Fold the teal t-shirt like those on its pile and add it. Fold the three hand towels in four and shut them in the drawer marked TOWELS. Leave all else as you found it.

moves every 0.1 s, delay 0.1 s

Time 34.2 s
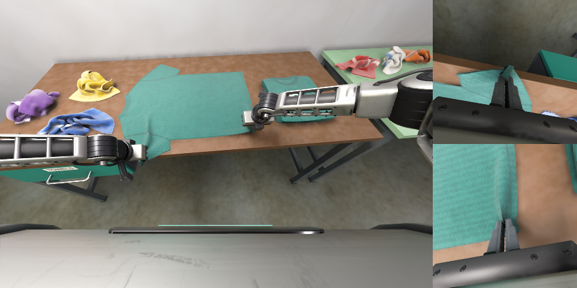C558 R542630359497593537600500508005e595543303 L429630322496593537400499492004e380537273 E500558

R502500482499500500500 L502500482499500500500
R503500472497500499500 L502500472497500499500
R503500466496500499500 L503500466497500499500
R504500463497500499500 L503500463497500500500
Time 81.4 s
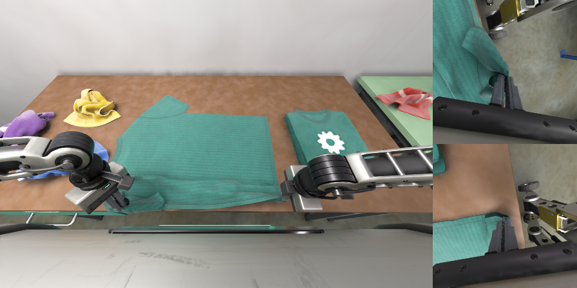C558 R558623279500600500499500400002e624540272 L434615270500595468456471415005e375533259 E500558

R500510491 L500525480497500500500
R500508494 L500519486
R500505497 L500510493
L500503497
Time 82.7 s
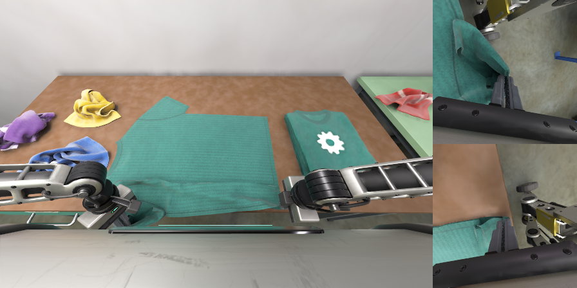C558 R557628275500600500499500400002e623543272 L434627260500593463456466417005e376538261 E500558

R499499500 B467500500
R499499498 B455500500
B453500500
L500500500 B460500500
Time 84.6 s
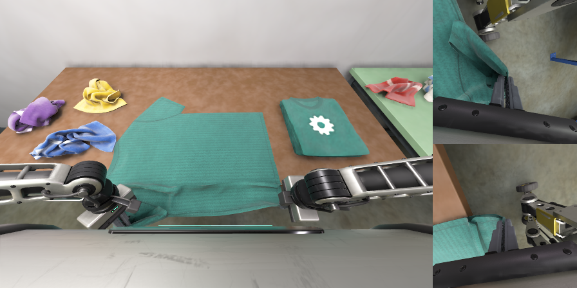C558 R557628275500600500499500400002e623543272 L434626261500593463456466417005e376537261 E500558

R500489514496499500500 L498466528503499500500
R500488519495500500500 L498465534505499500500
R500488523494500500500 L498467538507499501500
R499490526493500500500 L498474542507499501500
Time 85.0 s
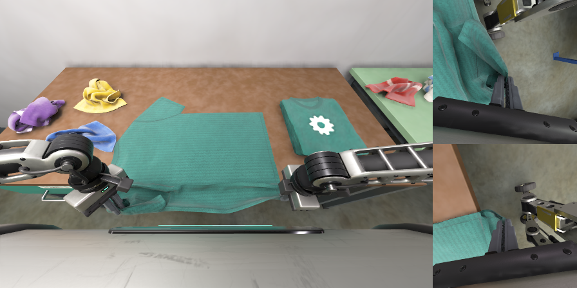C558 R557623281500600495499495400002e623539274 L433612272500595468457471415005e374533258 E500558

R499493527492500500500 L498483545507499501500
R499497527491500500500 L498494548507498500500
R500501527491499500500 L498502550508497500500
R500503527490500500500 L498507550508497500500e508500523
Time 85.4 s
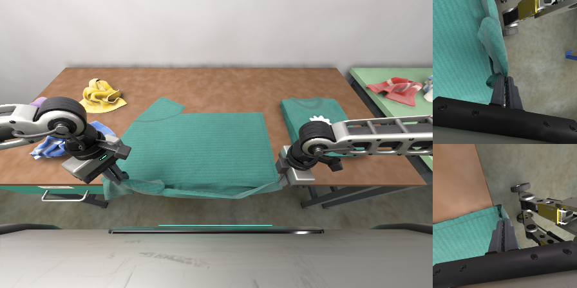C558 R557620292500599483499483401002e620537280 L432604291500598478459480411005e376531263 E500558

R500506525489500500500 L499511549507497501500e509500525
R500509522488500500500 L499518546506497501500e511505525
R500512519487500500500 L498526541506498501500e512509523
R500512515488500500500 L498529533505498500500e512510520
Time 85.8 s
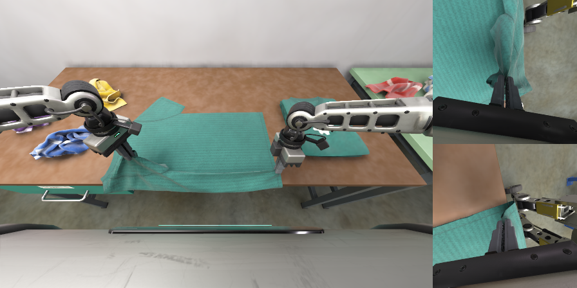C558 R557623303499594467499467406002e613538288 L432609312500599487463488408005e380532274 E500558

R500511512490500500500 L499528525503499500500e511510517
R500509508492500500500 L499524517502500500500
R500507505494500500500 L499519511
R500504502 L499511505
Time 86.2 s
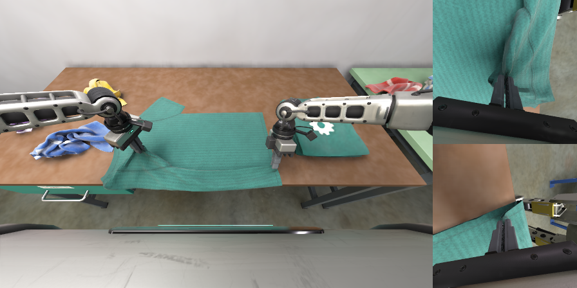C558 R557627308499588453499453412002e606543294 L432621323500600492465492407005e385537281 E500558

R501502500499500499500
L500500500501500500500
R500500500
hold
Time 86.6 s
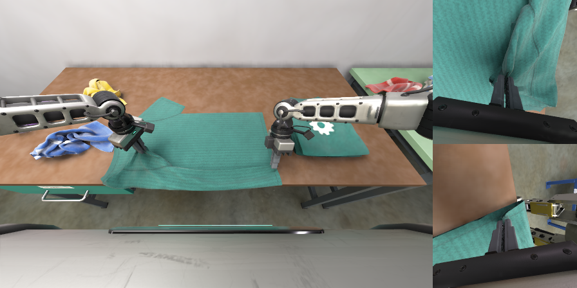C558 R557629309500587450499450413002e604544296 L431623325500600493464493407005e386538282 E500558

hold
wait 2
R500501505498500500500 L500501509
R500502510496500501500 L500503518500499500500
R499503512495500501500 L500506521
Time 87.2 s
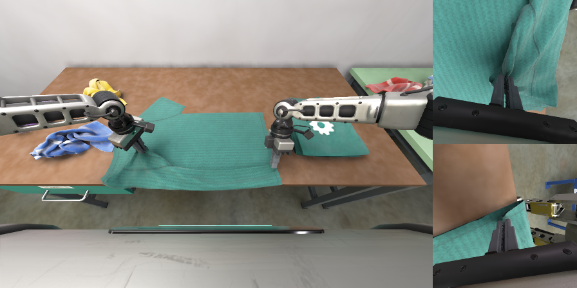C558 R557629310500586450499450414002e604544296 L431624326500600493465494407005e386538283 E500558

R499504510496500500500 L500509518
R499505507496500500500 L500513514
R499505506497500500500 L500516511
L500511507
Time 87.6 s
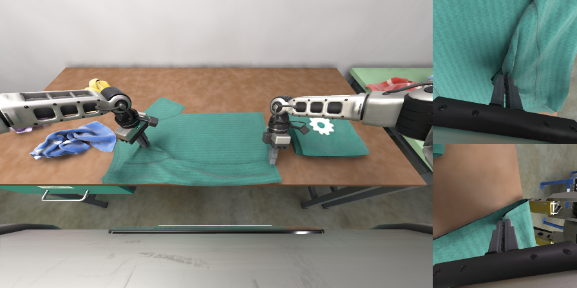C558 R557630314499583444499444417002e599547299 L431627334500600493465493406005e390540288 E500558

R500501501 L500504503
hold
R500500500499500500500
hold
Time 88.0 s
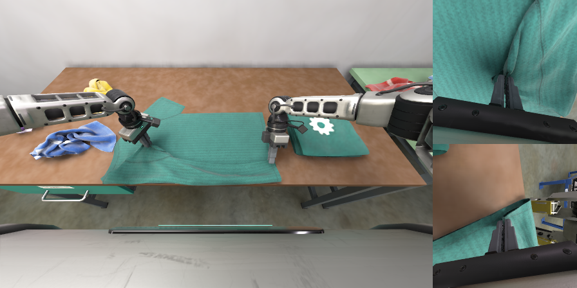C558 R557631315499582443499443418002e597548300 L431630336500600493465493406005e392542289 E500558

hold
hold
R500499502500500500518 L499500501500500500525
R500497506501500500521 L499498502500500500529
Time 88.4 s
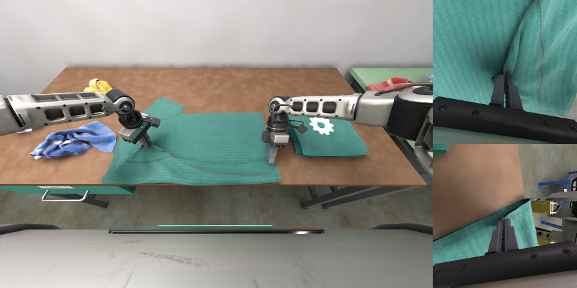C558 R557631315499582442499442418002e597548300 L431630336500600493465493406005e392542289 E500558

R500491511502499500500 L499489503501498500500
R500485515504499500505 L499478505502496500503
R500476520508499500500 L498469508503494500500
R500470525511499500503e507476502 L498463511503492500500
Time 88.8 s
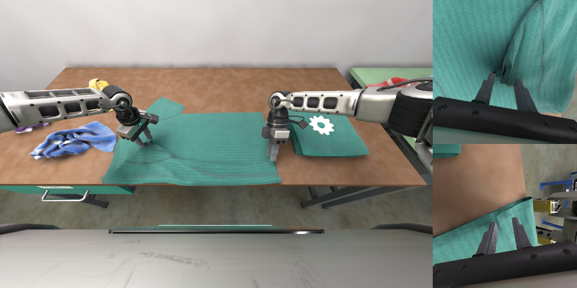C558 R557628319499583445500445417028e597546301 L431626337500600494468495405037e391540288 E500558

R499467528513497501500 L497462514502491501500
R498467528515496501503 L497463517501492501504e501484504
R496466528516496501500 L496464520500492500500e503483506
R495465528516496501504 L496465522501492500500
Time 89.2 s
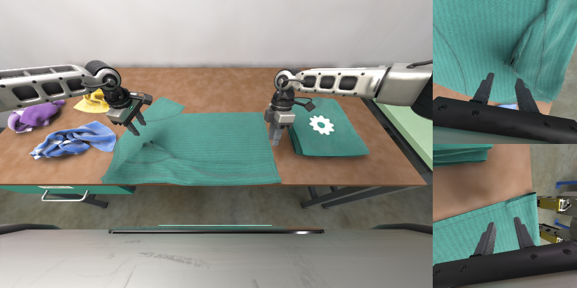C558 R556614330501592462504462408034e600536301 L430610343500600498479498402041e389534288 E500558

R494465527516496501500 L496468525501492500500
R493465526515497501500 L496470527501493500503
R493468524514497501500 L496474527501493500500
R493472521512497501504 L496480525501494500500
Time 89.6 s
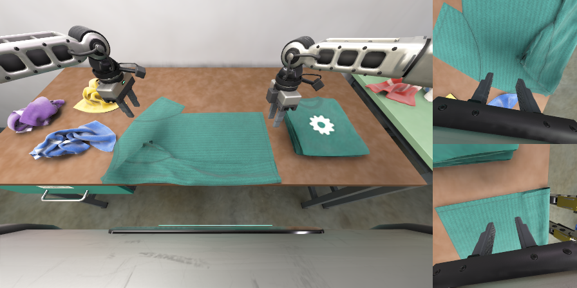C558 R554599342501599484509484402038e602527300 L428595353500600499491499400044e393528292 E500558

R494478515509497501500 L496485522501495500500
R495483511507498501500 L497490516500497501500
R498491506504499500500 L499495509500498501500
hold
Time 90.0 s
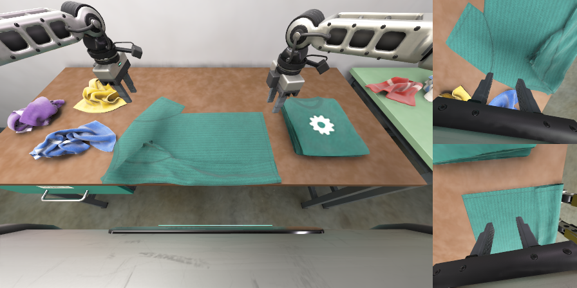C558 R552589349500600499513499401042e603523299 L427588362500600500498500400044e398526297 E500558

hold
hold
hold
B502500499
B510500492
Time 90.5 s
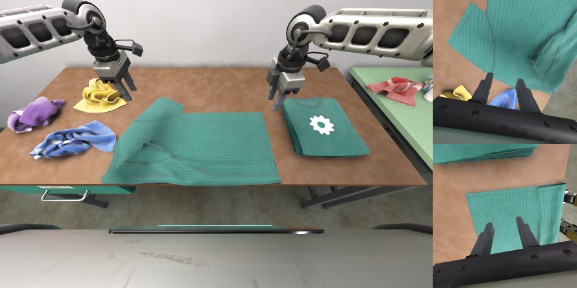C558 R552588349500600500513500401042e602522299 L427588363500600500499500400044e398526297 E500558

B524500480
L501501502 B539499468
B548498462
L501501502 B548498463
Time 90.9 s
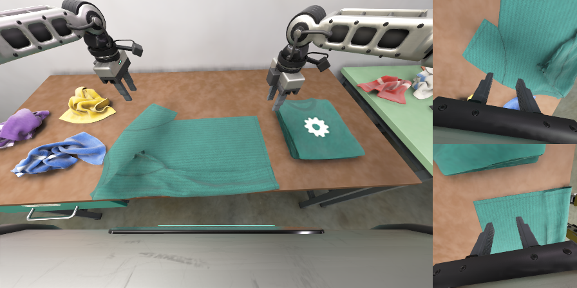C558 R552588349500600500513500401042e602522298 L427588363500600500499500400044e397526293 E500558

B538499470
B522500482
hold
L498498497
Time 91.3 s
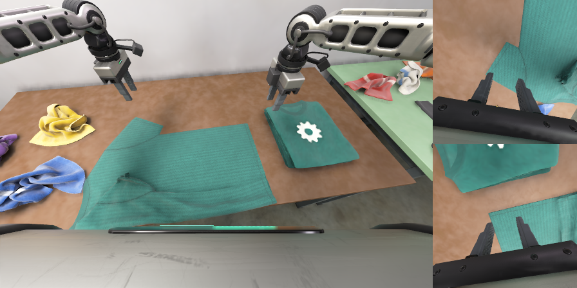C558 R552588349500600500513500401042e602522298 L427588363500600499499499400044e398526296 E500558

hold
hold
hold
hold
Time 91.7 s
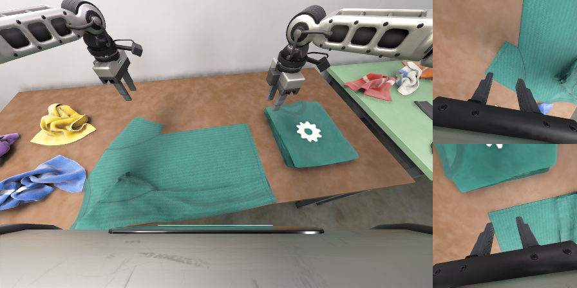C558 R552588349500600500513500401042e602522299 L426588363500600500499500400044e398526297 E500558

hold
R500502500 L500502500
R500507500e500507500 L500507500e500507500
R500515500e500515500 L500515500e500515500
R500522500e500521500 L500522500e500521500
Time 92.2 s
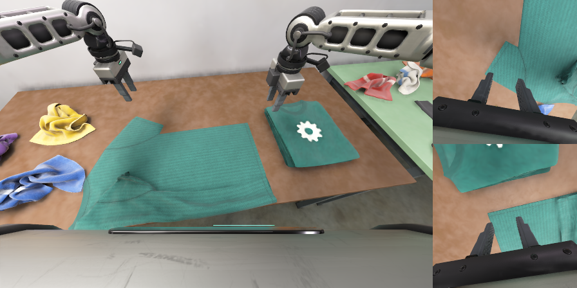C558 R552588349500600500513500401042e602521299 L426588363500600500499500400044e398525297 E500558

R500526500e500524500 L500526500e500523500
R500526500e500524500 L500526500e500524500
R500523500e500523500 L500524500e500524500
R500523500e500523500 L500523500e500523500
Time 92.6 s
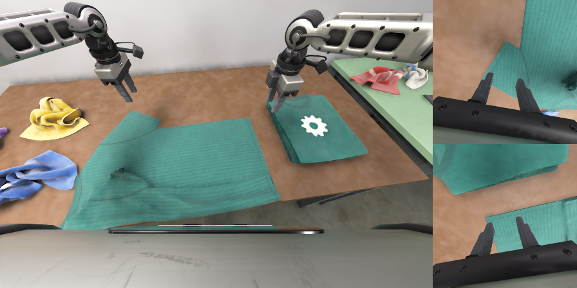C558 R552590349500600500513500401042e602522299 L426589363500600500499500400044e398525297 E500558

R500523500e500523500 L500523500e500523500
R500522500e500523500 L500522500e500523500
R500522500e500522500 L500522500e500523500
R500519500e500521500 L500519500e500521500
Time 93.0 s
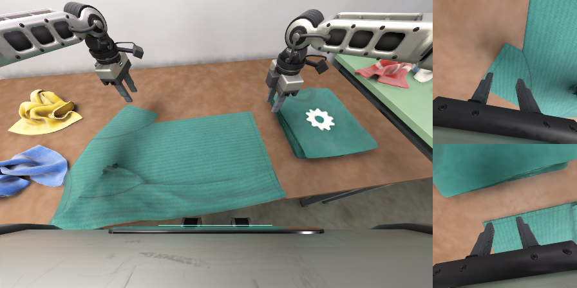C558 R552590349500600500513500401042e602522299 L426589363500600500499500400044e398525297 E500558

R500513500e500517500 L500514500e500517500
R500506500
R500501500
hold
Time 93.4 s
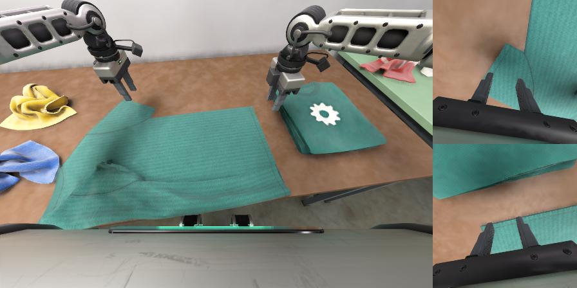C558 R552588349500600500513500401042e602523299 L426588363500600500499500400044e398526297 E500558

hold
hold
R494501508 L490502506500498500500
R488503517499499500497 L479503512499496500500
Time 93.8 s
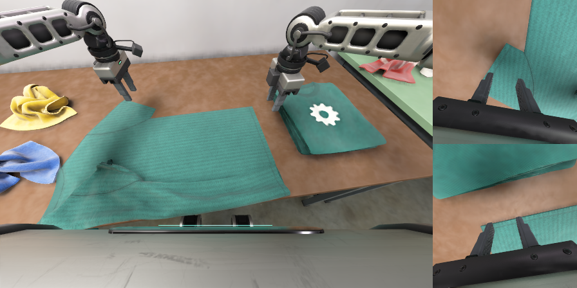C558 R551588350500600500513500401042e602523299 L426588363500600500499500400044e398526297 E500558

R482508524 L470508518499495500500
R480512526499499500500 L467513521499494500500
R480516524499499500500 L469517520499493500500
R482519520499499500500 L474519517499493500500
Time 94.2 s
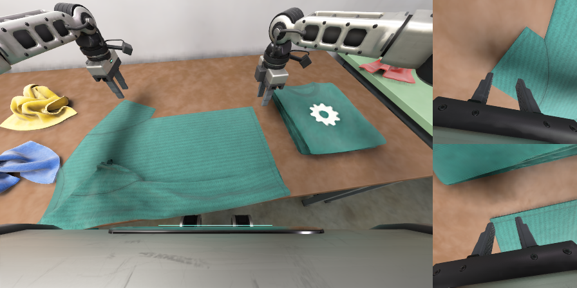C558 R544592360500600498515498401039e592525306 L414592371500600498508498400044e402529301 E500558

R486524514 L481523512
R490525510 L487525509500498500500
R493523506 L491523506
R495519503 L495519504
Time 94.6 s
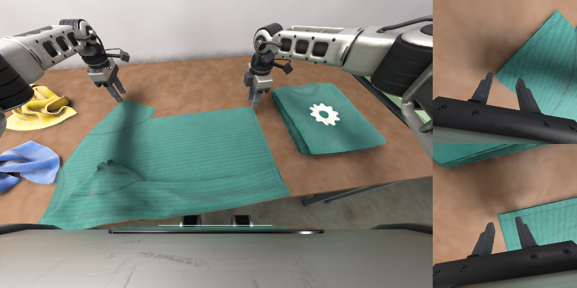C558 R538602365500600497515497401039e581531310 L406602376501600497513497401044e412534306 E500558

R498511501 L498511502
hold
L499500500
hold
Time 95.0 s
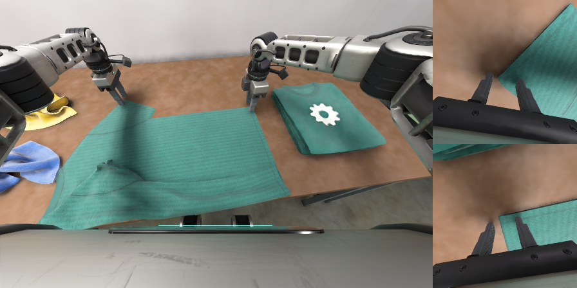C558 R538606366500600497515497401039e579534311 L405606377500600497513497401044e417538308 E500558

hold
R500500500
R500501500 L501501500
R500503500 L500502500
R500504500
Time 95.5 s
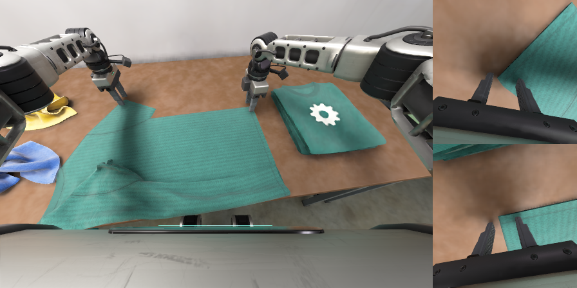C558 R538606366500600497515497401039e579534311 L405606377500600497513497401044e417538308 E500558

R500504500 L500501500
R499503500 L501501500
R500503500
R500502500 L500502500
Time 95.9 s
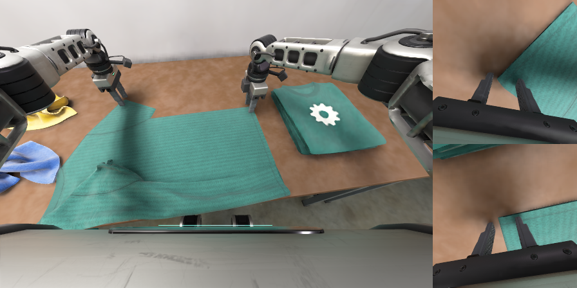C558 R537607366500600497515497401039e579534311 L405607377500600497513497401044e417538308 E500558

R500502500
L500501500
R500501500500500500494 L500501500500500500495
R500502499 L500502499
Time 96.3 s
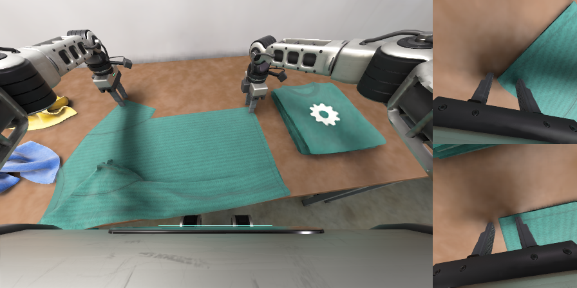C558 R537608366500600497515497401037e579535311 L405607377500600497513497401044e417538308 E500558

R500502498500500500496 L500502498500500500494
R501502497 L500501497
R501502497500500500496 L500501497500500500494
R501502497 L501501497
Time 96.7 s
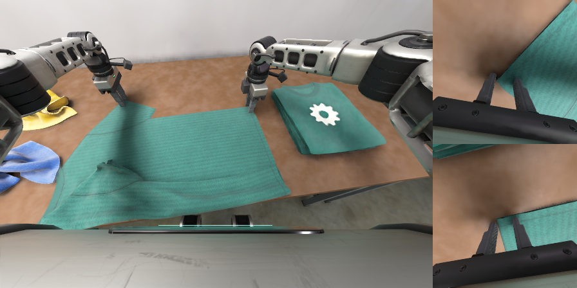C558 R538608365500600497515497401025e579535311 L405608376500600497513497401028e415538307 E500558

R501502498500500500496 L500502497500500500495
R501502497 L500502497
R501502497500500500496 L500503497500500500495
R501503497 L501503497
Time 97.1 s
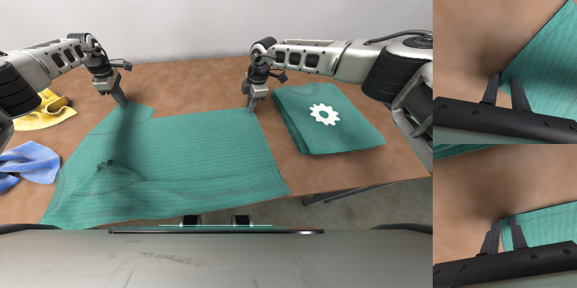C558 R538608364500600497515497401017e580535311 L405608374500600497513497401018e412538306 E500558

R501503498500500500496 L501503497500500500495
R501503497 L500503497
R501503497500500500493 L500503497499500500494
R501502496500500500493 L500503495499500500494
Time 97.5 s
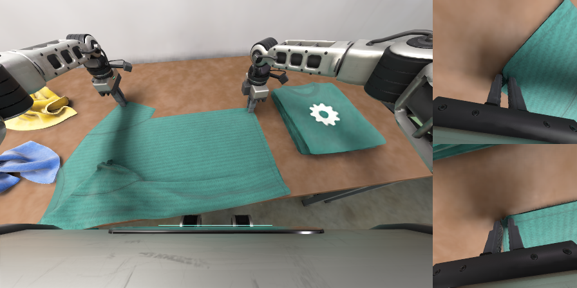C558 R538608363500600497515498401004e581534310 L406608374500600498513498401005e409538305 E500558

R501502495 L500503495
L500503496
hold
hold
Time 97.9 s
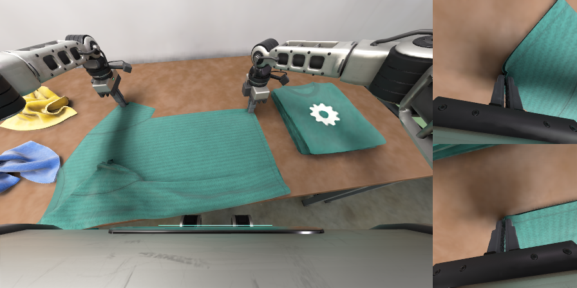C558 R538608362500600498516498401004e583534310 L406608372501600497513497401005e407537303 E500558

R501498498 L500493497501500500500
R501493497501500500500 L500481494
R501488495 L501467489502501501500
R501484493501501500500 L502459485
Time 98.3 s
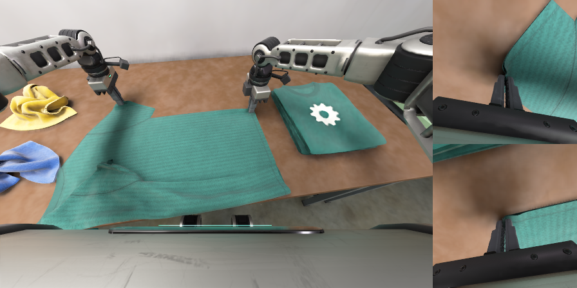C558 R538606361500600499516499401004e584533309 L406603370500600499513499401005e403535301 E500558

R502484492501501500500 L502457481
R501485491 L503458478
R502486490 L504461474
R501487488 L504464470
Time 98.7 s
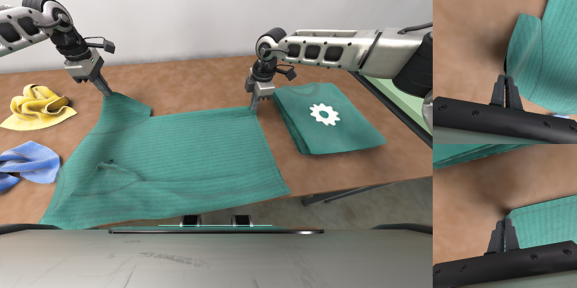C558 R539599357500600500515500401004e588529308 L407585362499600500512500401005e393527292 E500558

R502489487 L505467465
R502490485 L506471462
R503492484 L506476460
R502493485 L506481459
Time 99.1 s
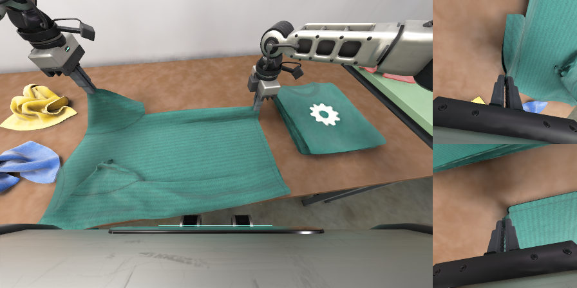C558 R539595351500600500515500401004e593527306 L409571347499600500512500401005e384522281 E500558

R502494486 L505487460
R502496487 L505490464
R502498489 L505494471
R501499492 L503497479
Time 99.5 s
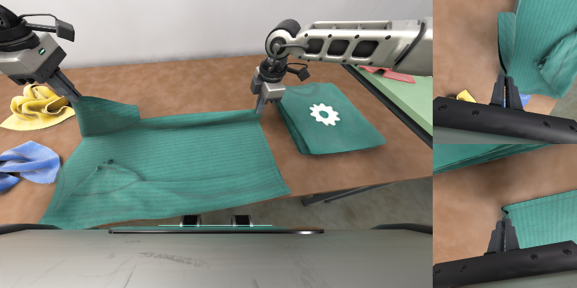C558 R540593345500600500515500401004e597525303 L411566330499600500512500401005e378522269 E500558

L501499489
R500500499 L501499497
hold
hold
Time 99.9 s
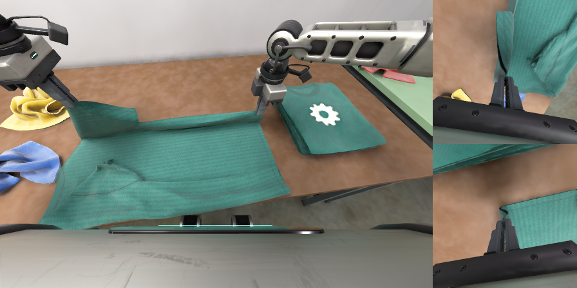C558 R540592344500600500515500401004e598525302 L412565326500600500513500401005e376522265 E500558

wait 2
R500501500 L500501500
Le500496499
Re499495501 Le499494498
Le499491498
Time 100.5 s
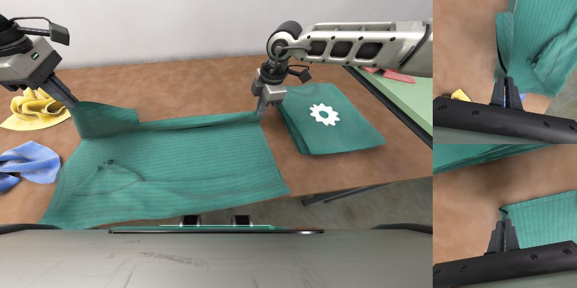C558 R541593344500600500515500401004e598525302 L412566326500600500513500401005e376522265 E500558

Re498492501 Le499489498
Re498493501 Le499488498
R500501500e498491501 L500501500e499486497
Re497490502 Le499484498
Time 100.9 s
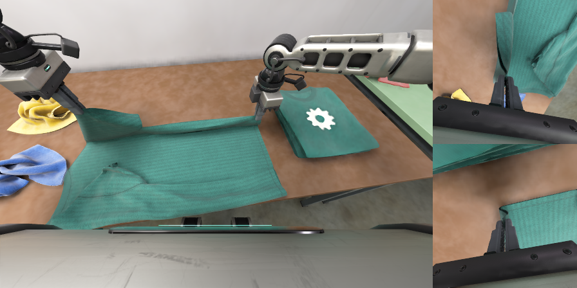C558 R540599344500600500515500401004e598528303 L412572326500600500512500401005e376525264 E500558

Re497490501 Le499484499
Re497489501 Le500483499
Re496489501 Le500482499
Re496489501 Le500483500
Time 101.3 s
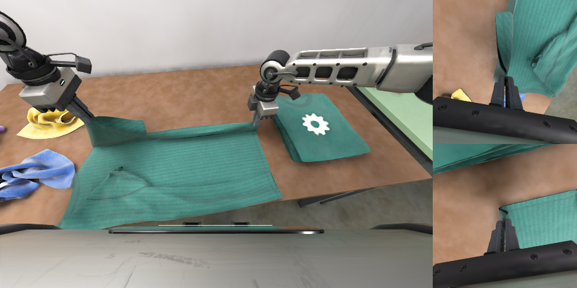C558 R540608344500600500515500401004e596532303 L412581326500600500512500401005e376526264 E500558

Re497490501 Le499485500
Re497491501 L500500500e500486500
Re497493501 Le500488500
R500498500e498494500 Le500490500
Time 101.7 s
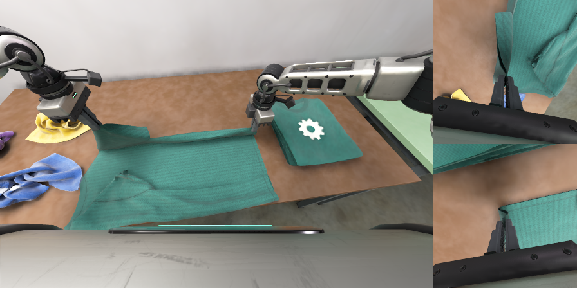C558 R540616344500600500515500401004e595536304 L412589326500600500512500401005e376527264 E500558

R500499500e499495500 L500499500
hold
hold
hold
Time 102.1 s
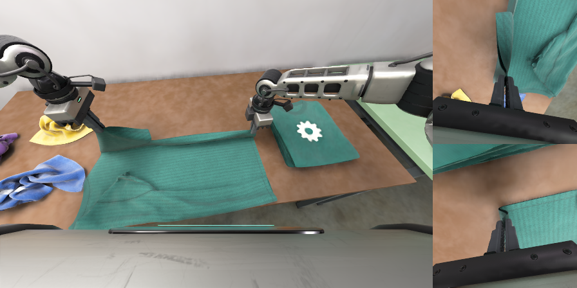C558 R540619344500600500515500401004e594537304 L412591326500600499513500401005e376527265 E500558

hold
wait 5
R500500499 L500500498
R501499495502500500500 L501501489
R503498491505500500500 L502501478
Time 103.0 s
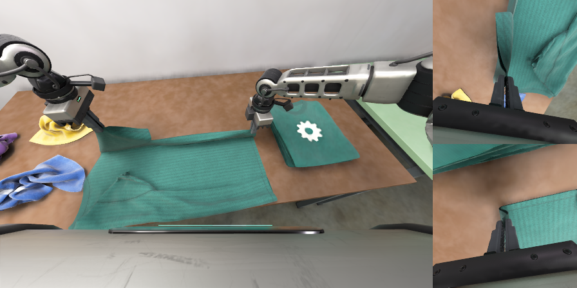C558 R540618344500600500515500401004e594537304 L412591326500600500512500401005e376527264 E500558

R504498486507500501500 L504502466
R504499483509500501500 L505505459501499500500
R504500483510500501500 L505509458
R504502484510500502500 L505513459
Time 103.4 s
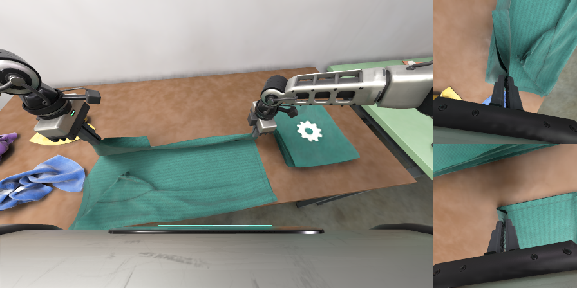C558 R542618338499600509515509402004e600535300 L413592313500600500513501401005e373528254 E500558

R504506485510500502500 L505520462
R503509487511500501500 L505527464
R503511488512500501500 L505532467502500500500
R502512489512500502500 L505534469504500500500
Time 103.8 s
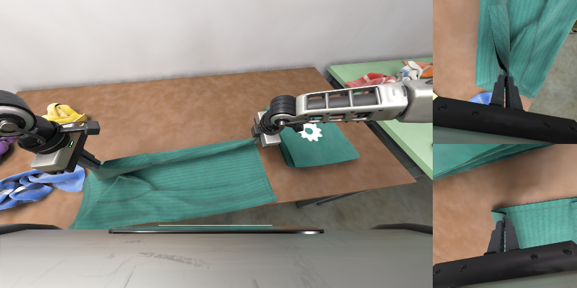C558 R543620332497597525515525404004e606537295 L415601297500600501513501401005e372528241 E500558

R502512489513500502500 L504535472507500501500
R502513490513500502500 L503535476510500502500
R501512493512500502500 L503531483512500502500
R500509495509500501500 L502525489513500501500
